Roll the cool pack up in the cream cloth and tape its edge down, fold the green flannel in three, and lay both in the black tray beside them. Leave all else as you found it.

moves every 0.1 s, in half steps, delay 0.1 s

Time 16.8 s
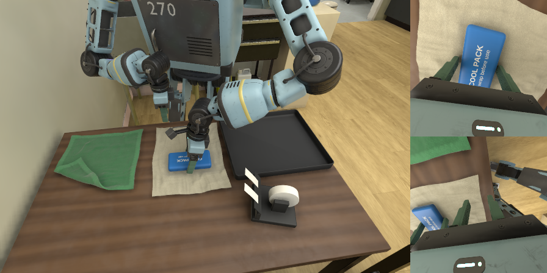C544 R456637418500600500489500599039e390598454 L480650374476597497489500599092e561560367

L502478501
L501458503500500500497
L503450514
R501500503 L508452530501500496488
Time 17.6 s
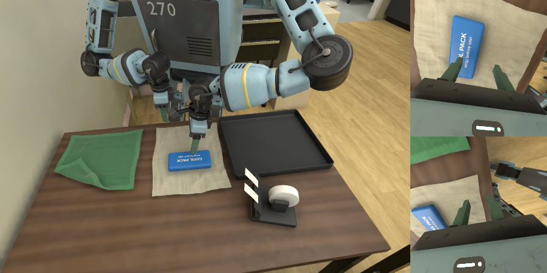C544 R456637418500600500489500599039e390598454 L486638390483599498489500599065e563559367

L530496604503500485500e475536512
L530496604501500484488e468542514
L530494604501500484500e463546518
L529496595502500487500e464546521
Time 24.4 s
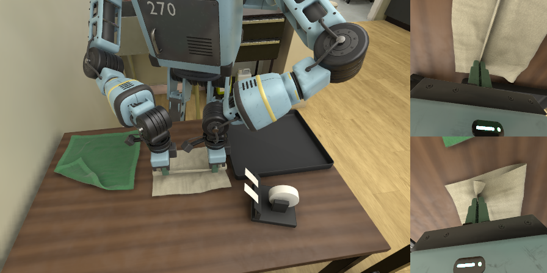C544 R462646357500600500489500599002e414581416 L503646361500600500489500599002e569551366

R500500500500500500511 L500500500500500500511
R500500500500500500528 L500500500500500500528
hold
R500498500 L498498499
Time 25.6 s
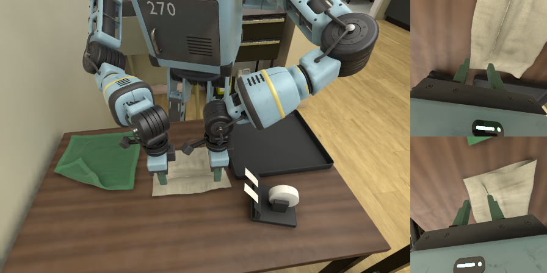C544 R464639344500600500489500599039e424571407 L504638348500600500489500599040e570546364

R499500497
hold
hold
Re493494495
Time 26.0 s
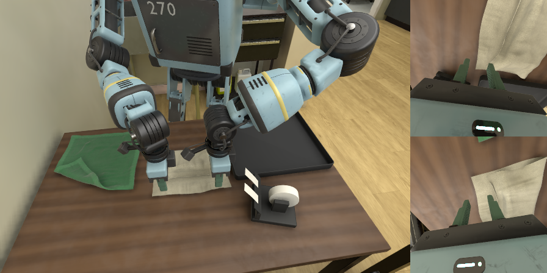C544 R464639343500600500489500599039e424570407 L504638347500600500489500599040e570546364

Re486486488
Re486480485
Re489478485
Re489476485
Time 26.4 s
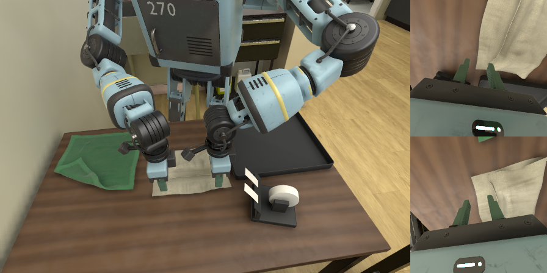C544 R464639342500600499489501599039e421566404 L504638347500600500489500599040e570546364

Re491476484
Re491474484
Re493474485 L498500499
R501516496502500490500 L500518500
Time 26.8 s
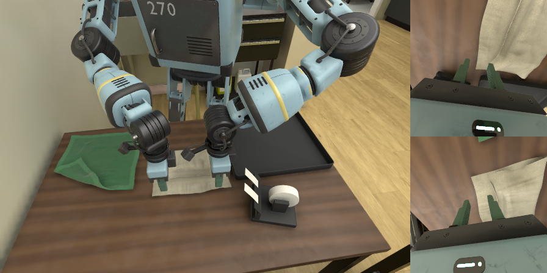C544 R464639342500600500489500599039e419561401 L504638347500600500489500599040e570546364

R502540490503500475500 L500546500
R504556491503500475500 L501562503e477528501
R503554492 L499556502
R504544498499500497500 L500540500500500500500
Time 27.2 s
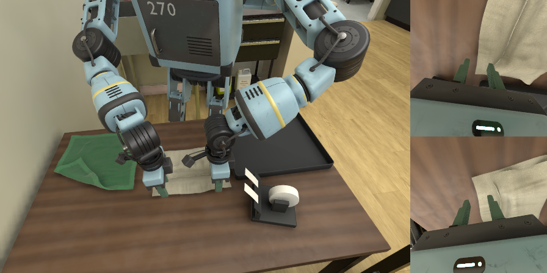C544 R464648341513599501489500599039e425565403 L504648347500600500489500599040e566551365

R503532502 L502528501
R499516502500500500500 L499514504
R498506506500500500492 L499508509500500500491
R497504508 L499508512
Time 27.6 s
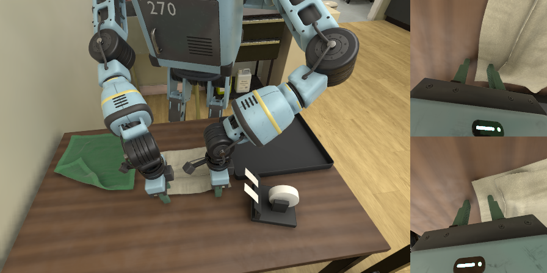C544 R465653341514599501489500599037e429565404 L504652347500600500489500599040e565553365

R497504508500500500492 L500508510500500500486
R498504510 L502508508
R499504509500500500492 L502508508498500499490
R497504508 L502508511498500499490
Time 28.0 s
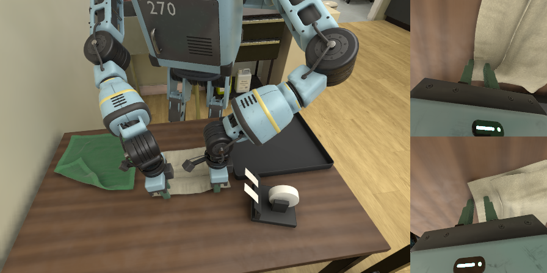C544 R464653343514599501489500599017e424567405 L503652349499600501489499599017e565554365

R497504508500500500493 L503508507500500500495
R496504509 L502508511
R496504509501500503493 L502508508500500500493
R497504508 L500508510
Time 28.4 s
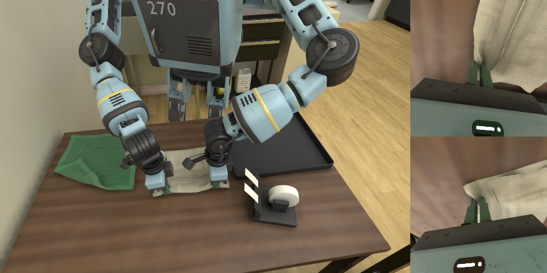C544 R464653345514599501489500599002e421568405 L503652351499600500490500599003e566554366

R498504503500500500500 L503508507
hold
hold
R496480512 L501488513
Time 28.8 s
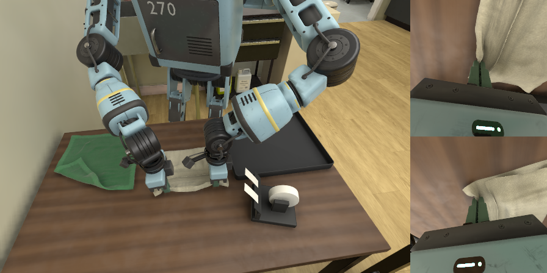C544 R464653345514599501489501599002e420568405 L503652351499600500490500599002e566554366

R495458525 L500468524
R492446533 L496454527
R493454546 L496458534
R493466556e435494509 L495468545e507486497
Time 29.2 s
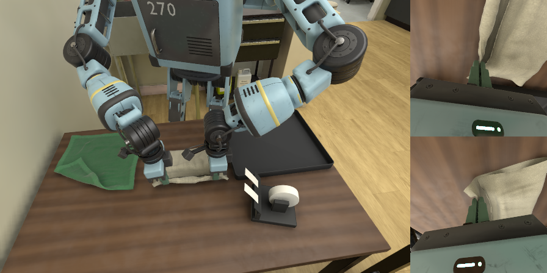C544 R463644351514599501489501599002e405568406 L503645357499600500490500599002e569551366

R492474565 L494476551e504490498
R489490568502500501500 L492488558
R490510564 L493500559
R495528550 L497518547
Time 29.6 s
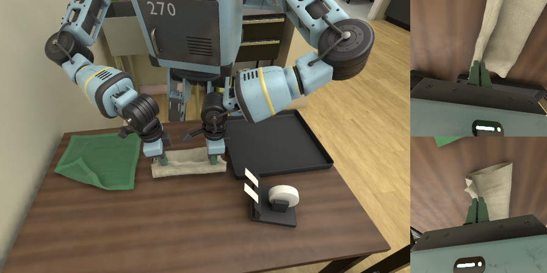C544 R462640366514599501489500599002e394569411 L501641368499600500490500599002e570551366

R497534529 L498528528
R497524515 L498520513
hold
L500500500
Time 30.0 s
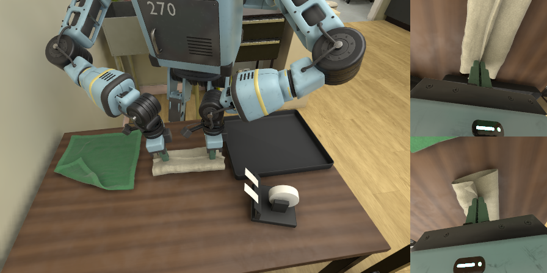C544 R461645371514599501489500599002e393571413 L501645374500600500490500599002e569553367

hold
hold
hold
R500502500500500500513 L502502501500498500512
R500502500500500500529 L502502501500498500525
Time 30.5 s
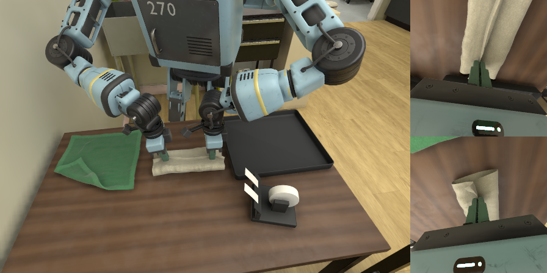C544 R461646371514599501489500599009e393572413 L501645374500600500489500599004e569554367

L500500500
R502496501 L500496500500500500513
R500482507 L498486506
R495470511 L499476509
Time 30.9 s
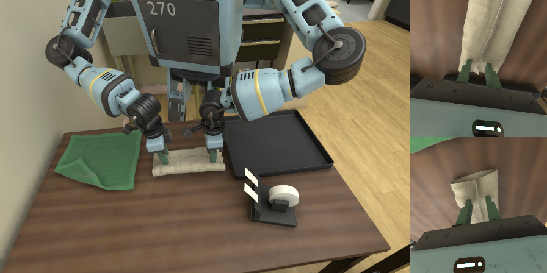C544 R461644372514599501489500599031e392571413 L501643374500600500489500599031e569553367

R485466511499500502500 L500468507498500499500
R469466506499500504504 L503464502497496498500
R437472493500500510500 L510460485491480492500e498478492
R408482482500500514503 L517458468486462485505
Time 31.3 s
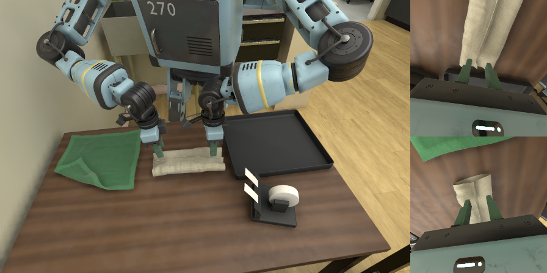C544 R453637373510599501489500599035e385567413 L502636374503600497482504598031e570549366

R395484476499500516500 L520458458483454483500
R400486479499500516500 L525458454481454482500
R439490487 L526460452481454482500
L527464453481454482500
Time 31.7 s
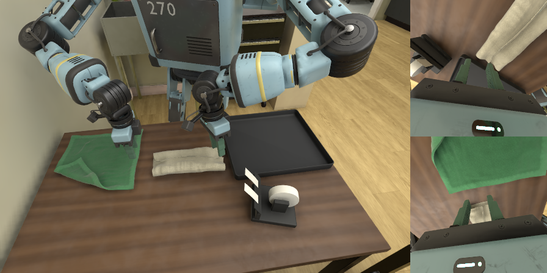C544 R434634369500600500489500599038e376562416 L507626364519597486451521585036e569546364

L527470453482454480500e479486488
L526478455482456480504
L525484457481456482500
L525488457481454482500
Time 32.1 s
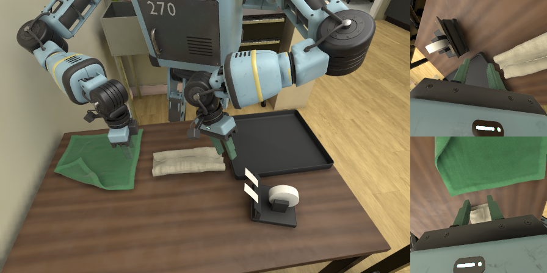C544 R434634369500600500489500599038e376562416 L513621354538591483430540559040e565544362

L526492459481454482500
L526494459481456482500
L526494459481456482500e473502493
L523494463483458483500e471494489
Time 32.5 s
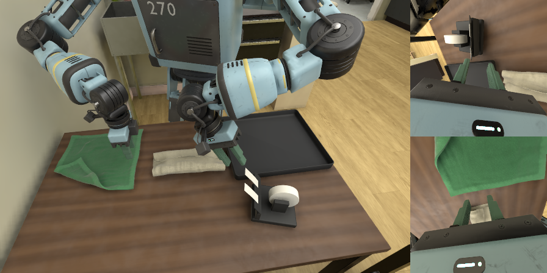C544 R434634369500600500489500599038e376562416 L519619345555582486422557526040e559545361

L513496477490474490500e478492492
hold
hold
R500502500 L502502501500502500500
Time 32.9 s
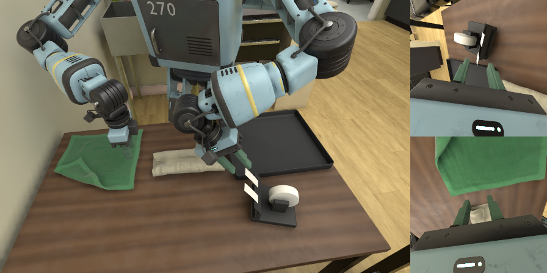C544 R434634369500600500489500599038e376562416 L520619342560579490422561514040e557544360

L502502501
L507508500
L514516500500500500492
L517522500
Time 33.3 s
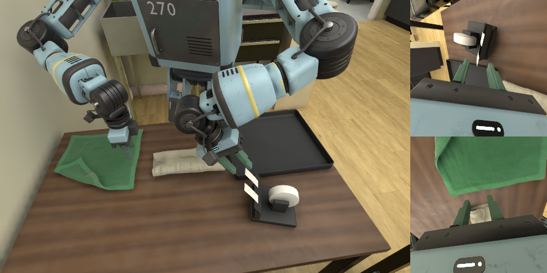C544 R434634369500600500489500599038e376562416 L522620342560579489422561514038e558545360

L518522498500500500487
L517520497
L514518497
L507510500
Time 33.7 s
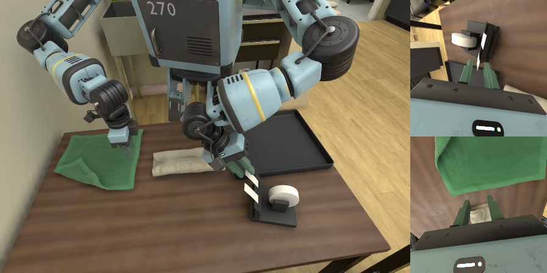C544 R434634369500600500489500599038e376562416 L525625341560579489422561514025e560547361

L503502499500500500488
L500500500
L500500500500500500488
hold
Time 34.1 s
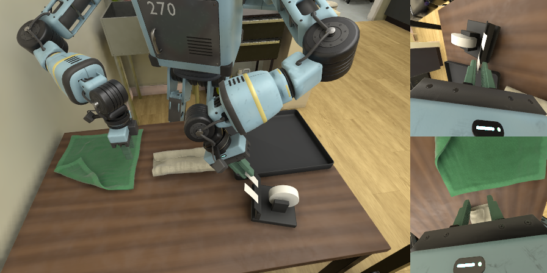C544 R434634369500600500489500599038e376562416 L526625341560579489422561514002e560547361

hold
hold
L508488498
L519476496
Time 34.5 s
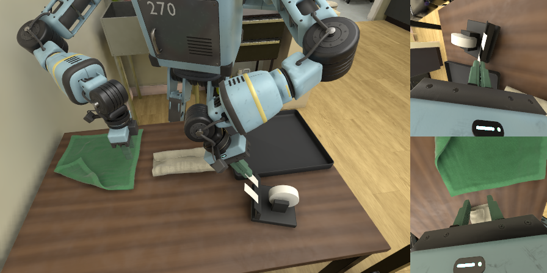C544 R434634369500600500489500599038e376562416 L527625341560579489422561514002e561547362

L522468496
L521466498500502500500
L510468502501508498500
L495470511501516498500
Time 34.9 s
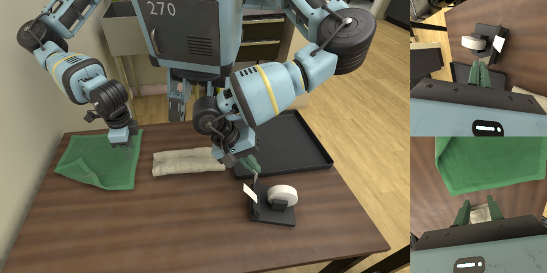C544 R434634369500600500489500599038e376562416 L531618341560579488423561516002e566542362

L466474525498532499500e488484492
L438482540498546499500e467490487
L425498548498552499500e453504487
L427512546498552499500e448514488
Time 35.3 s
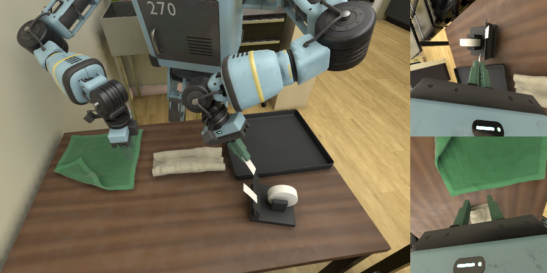C544 R434634369500600500489500599038e376562416 L520614349554578468432562538002e561541360

L425524548501552498500e441520491
L424532547500552500500e436524494
L424534547498552499500e433524498
L424534550498552499500e431526501
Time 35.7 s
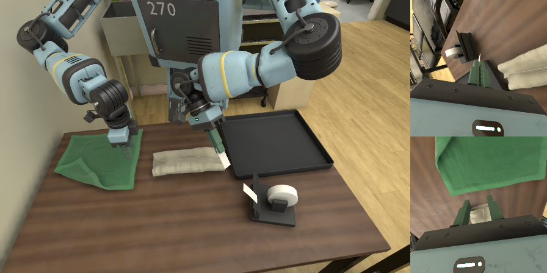C544 R434634369500600500489500599038e376562416 L503621359538577449453563562002e546546359

L424532550500552500500e432522504
L424534550500552500500e431522508
L423534551500552500500e430522513
L427532549498550499500e437518514
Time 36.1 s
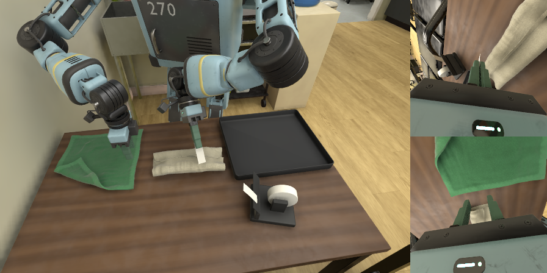C544 R434634369500600500489500599038e376562416 L487628370515577438481564574002e531551361

L454520531500532500500
hold
hold
L501500498500500500500
